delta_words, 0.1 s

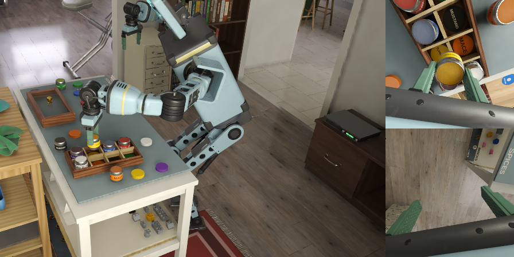R -276 891 2272, 0 100 1, -58 1 -81, 110. L -314 944 1365, 0 100 0, -13 0 -99, 49. Base. Camera 1072, 5 53 84, 100 -9 0

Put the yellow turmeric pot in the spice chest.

R right 0 L left 5 up 1 away 19 tipaway 0 close 4 B500500500
